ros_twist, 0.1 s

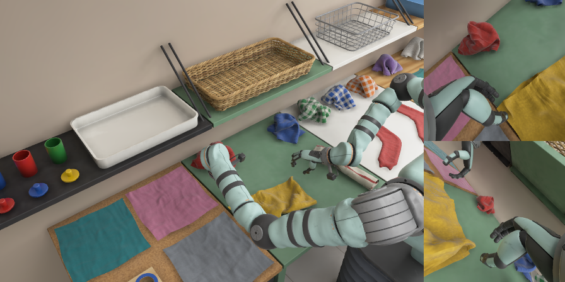R 494 -22 63, 32 10 -94, 89 30 34, 34, tips 13 16 104, 18 63 105, 4 63 105. L 547 253 65, -54 -17 -83, -84 12 52, 32, tips 13 -17 105, 18 -62 105, 3 -62 105. Base. Camera -129 776 1028, 63 -43 -65, -58 -81 -4

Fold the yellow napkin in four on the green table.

right_twist: {linear: {x: -0.007, y: -0.066, z: 0.064}, angular: {x: -0.10, y: 0.23, z: 0.52}}
right_gripper: {position: 0.034}
right_thumb: {thumb_x: 0.000, thumb_y: 0.000, thumb_z: 0.000}
right_index: {index_x: 0.000, index_y: 0.000, index_z: 0.000}
right_middle: {middle_x: 0.000, middle_y: 0.000, middle_z: 0.000}
left_twist: {linear: {x: -0.034, y: -0.001, z: 0.082}, angular: {x: 0.06, y: -0.51, z: -0.45}}
left_gripper: {position: 0.032}
left_thumb: {thumb_x: 0.000, thumb_y: 0.000, thumb_z: 0.000}
left_index: {index_x: 0.000, index_y: 0.000, index_z: 0.000}
left_middle: {middle_x: 0.000, middle_y: 0.000, middle_z: 0.000}
cmd_vel: {linear: {x: 0.000, y: 0.000}, angular: {z: 0.00}}
